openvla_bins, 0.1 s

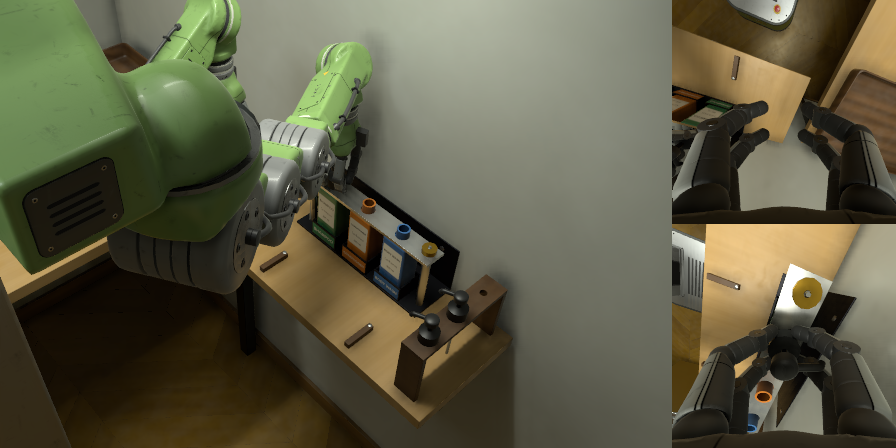R 2 -85 1405, -4 71 71, 42 -63 65, 13, tips 20 -13 146, 18 16 146, -18 12 146, -18 -11 147. L -211 -157 1362, -4 70 71, -88 -37 31, 36, tips 19 26 146, 18 -25 147, -18 -25 147, -18 25 146. Base. Camera 1089, 5 -71 -71

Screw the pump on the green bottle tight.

128 128 128 128 128 128 31 127 126 128 128 129 128 128 129 128 128 127 128 128 128 128 128 128 128 72 128 128 128 128 128 128 128 128 128 128 128 128 128 128 128
